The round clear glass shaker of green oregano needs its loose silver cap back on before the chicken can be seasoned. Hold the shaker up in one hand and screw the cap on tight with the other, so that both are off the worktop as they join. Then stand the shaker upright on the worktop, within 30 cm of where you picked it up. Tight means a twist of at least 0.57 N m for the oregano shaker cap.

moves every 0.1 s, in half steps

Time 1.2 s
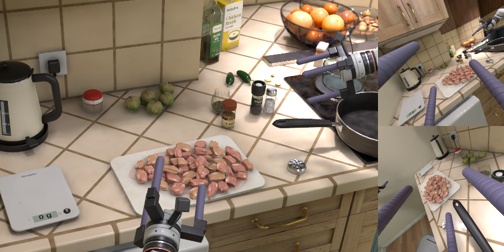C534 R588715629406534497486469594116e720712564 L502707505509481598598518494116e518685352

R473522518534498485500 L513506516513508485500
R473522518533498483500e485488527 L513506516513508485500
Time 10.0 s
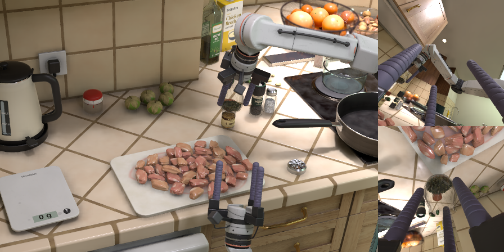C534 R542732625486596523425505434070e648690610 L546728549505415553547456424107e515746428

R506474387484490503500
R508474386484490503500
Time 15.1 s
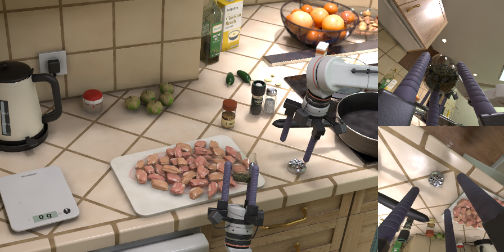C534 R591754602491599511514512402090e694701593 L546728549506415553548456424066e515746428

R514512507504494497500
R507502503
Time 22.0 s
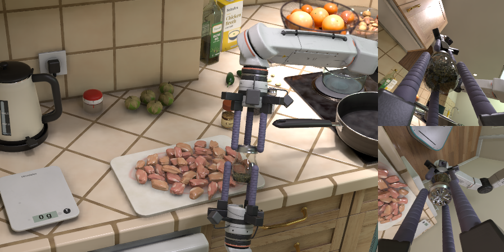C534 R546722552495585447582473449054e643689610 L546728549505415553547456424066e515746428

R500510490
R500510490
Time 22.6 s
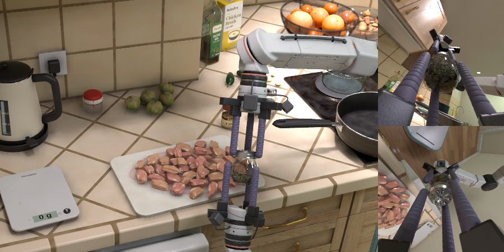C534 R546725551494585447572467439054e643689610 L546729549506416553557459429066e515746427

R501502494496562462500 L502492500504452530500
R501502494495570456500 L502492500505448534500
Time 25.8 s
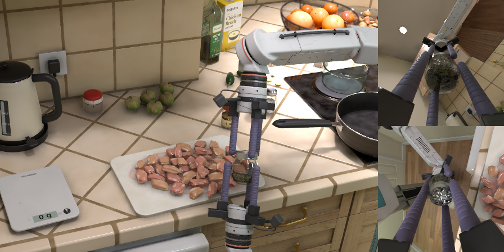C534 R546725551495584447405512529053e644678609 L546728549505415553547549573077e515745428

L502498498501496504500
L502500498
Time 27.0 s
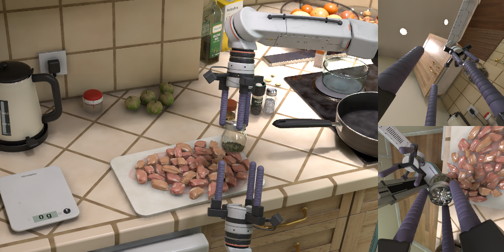C534 R541728586496591459406510531053e642677609 L546728549506415553545550574096e515745428

R478546594518500498500e467508500
R477542597518502498500e465512501
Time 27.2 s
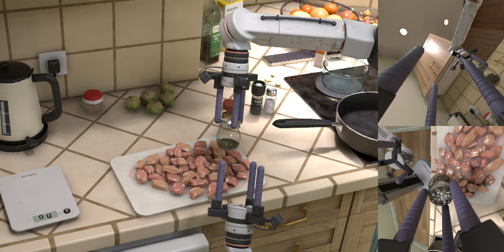C534 R539733596497593464406509532053e638678609 L546728549506415553545550574096e515745428

R475538597518502500500
R473534597518500500500
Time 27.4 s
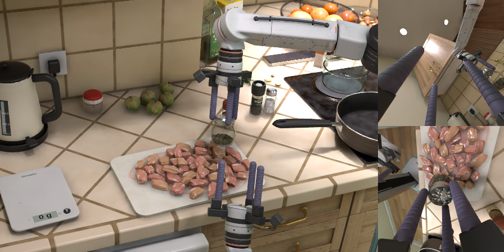C534 R536737607497595470406508533053e635678609 L546728549506415553545550574096e515745428

R473530599518500498500
R473526599518502498500
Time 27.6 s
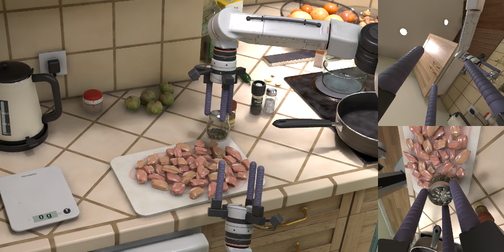C534 R533741619499597476406507533053e629678608 L546728549506415553545550574096e515745428

R471520602520502500500e439508492
R469516602520500500500e432510487
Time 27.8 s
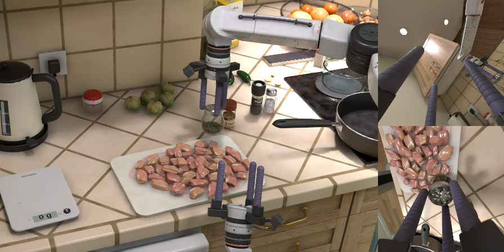C534 R529744630499598482406505534053e623679607 L546728549506415553545550574096e515745428

R471510598520500500500e427508484
R471504589518500500500e427510480
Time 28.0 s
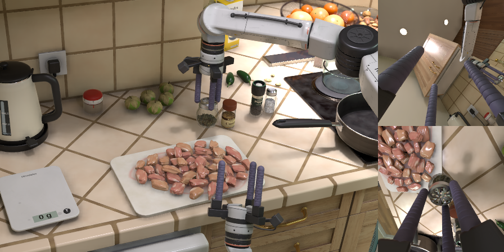C534 R526745642499599489406503535053e616679606 L546728549506415553545550574096e514745428

R473508581516500499500e423520475
R477526568516500499500
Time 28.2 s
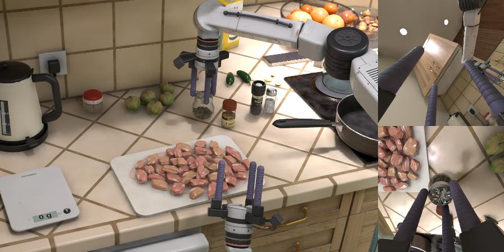C534 R524746649500600493406502535053e608681603 L546728549506415553545550574096e514745428

R484544550512500500500
R493550524508500500500
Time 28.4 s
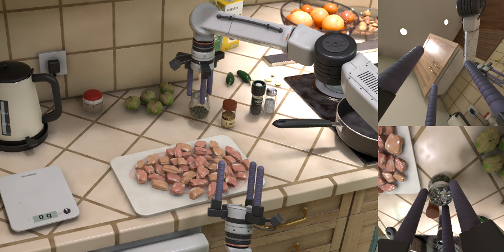C534 R521751657501600498406501535053e602684601 L546728549506415553545550574096e515745428

R499544504
R502530498
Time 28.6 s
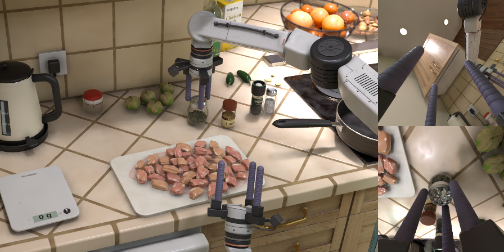C534 R520757658501600500406501535053e601686601 L546728549506415553545550574096e514745428

R503514495
R503504495
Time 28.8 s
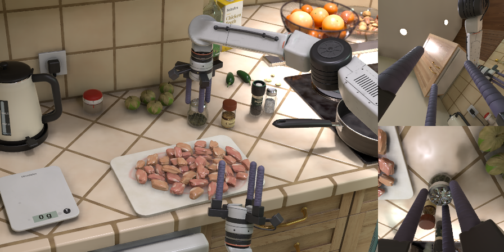C534 R521759658500600500406500535053e601687601 L546728549506415553545550574096e514745428

R501500496
hold
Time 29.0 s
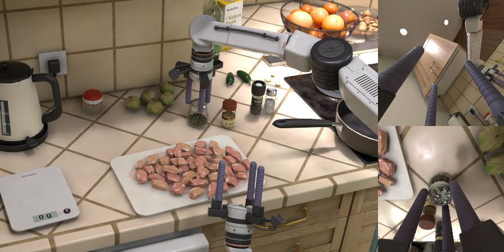C534 R521759658500600500406500535053e601687601 L546728549506415553545550574096e514745428

hold
hold
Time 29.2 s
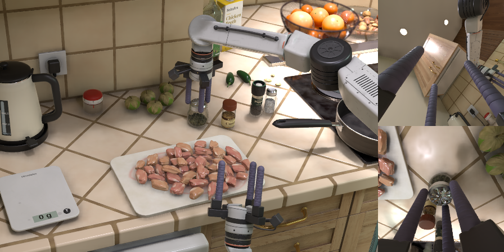C534 R521759658500600500406500535053e601687601 L546728549506415553545550574096e515745428

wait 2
L502500498
hold
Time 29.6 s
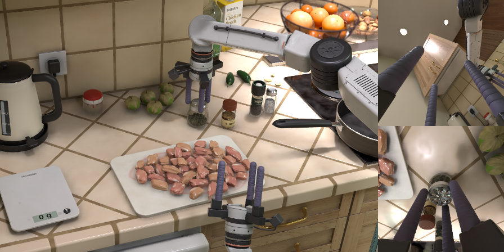C534 R521759658500600500406500535053e601687601 L546728549506415553545550574096e515745428

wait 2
R501502496500500500526
hold
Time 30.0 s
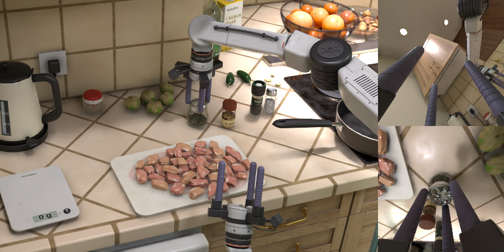C534 R521759658500600500406500535053e601687601 L546728549506415553545550574096e515745428

hold
hold
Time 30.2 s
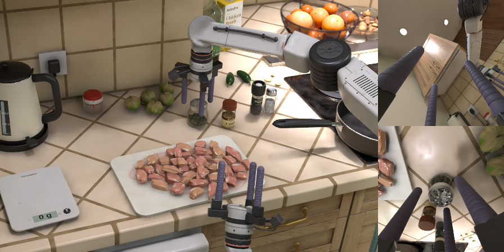C534 R520760658501600500406501535080e601687601 L546728549506415553545550574096e515745428

L501496496
hold
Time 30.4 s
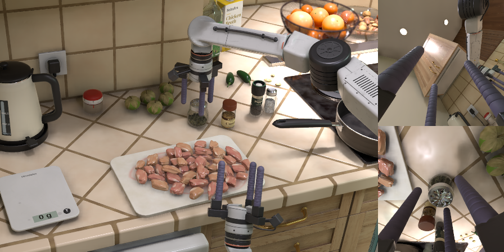C534 R520760658501600500406501535080e601687601 L546728549506415553545550574096e515745428

R503488495
R503472495502500502500
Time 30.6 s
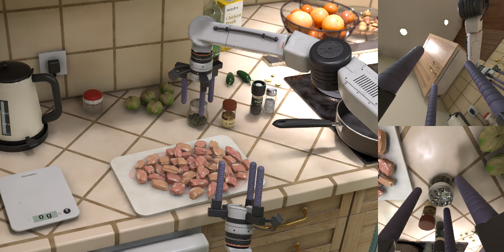C534 R520759658500600500406500535080e601687601 L546728549506415553545550574096e515745428

R505456493507500505500
R508448490512500510500e549478519
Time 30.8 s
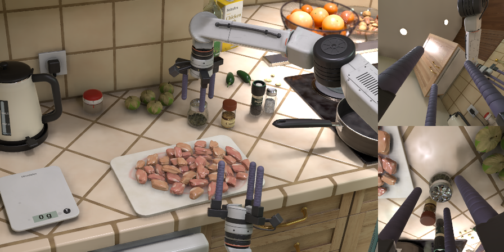C534 R521755658499600502406498535080e605684602 L546728549506415553545550574096e515745428

R510444488513500514500
R512448487515500515500
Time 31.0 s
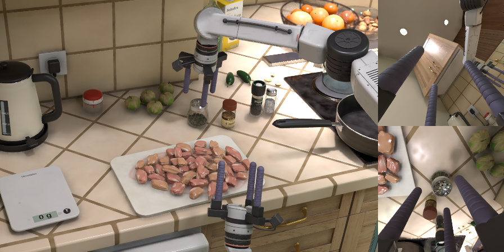C534 R522749657494599508407491535080e613681605 L546728549506415553545550574096e514745428

R511452485520500516500
R513454483522500518500
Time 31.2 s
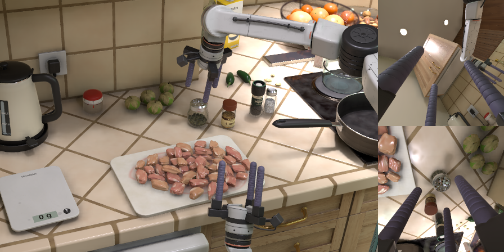C534 R523744656487598515407483534080e622679607 L546728549506415553545550574096e515745428

R513452483522500520500
R513450483522500520500
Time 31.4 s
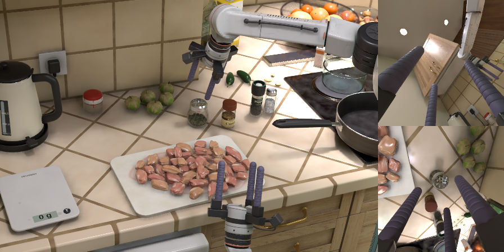C534 R524739654480595524409473532080e631678608 L546728549506415553545550574096e514745428

R513450483522500520500
R511458485520500516500e548514505
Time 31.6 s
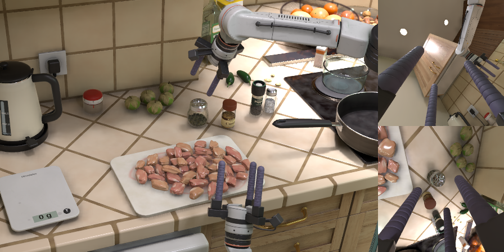C534 R525733653472591532412463529080e639678609 L546728549506415553545550574096e515745428

R508470488512500510500
R502484491507500505500
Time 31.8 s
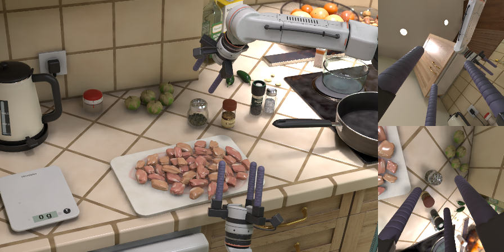C534 R526730652469587537413458527080e643680609 L546728549506415553545550574096e515745428

R501492496
hold
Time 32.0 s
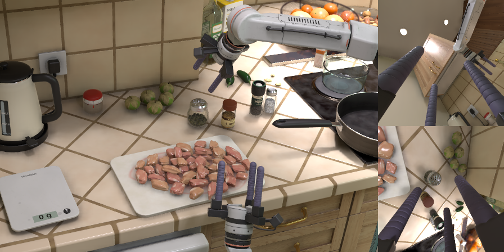C534 R526729652468587538414456526080e644680609 L546728549506415553545550574096e515745428

hold
hold
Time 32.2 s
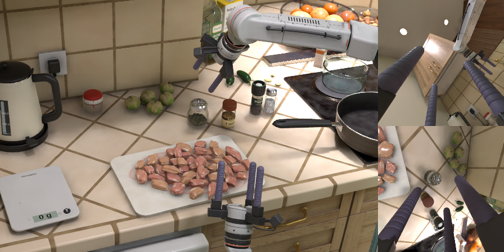C534 R526729652468587538414457526080e644680609 L546728549506415553545550574096e515745428

hold
hold
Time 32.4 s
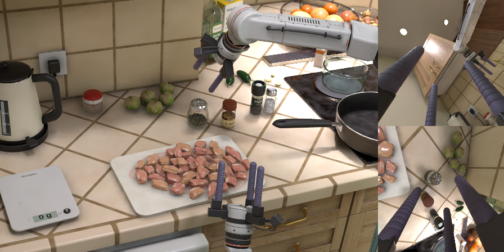C534 R526729652468587538414457526080e644680609 L546728549506415553545550574096e515745428

hold
hold
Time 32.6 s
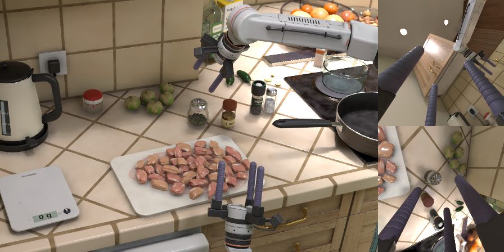C534 R526729652468587538414457526080e644680609 L546728549506415553545550574096e515745428

hold
hold
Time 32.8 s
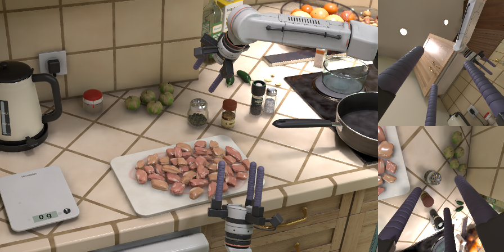C534 R526729652468587538414457526080e644680609 L546728549506415553545550574096e515745428

done
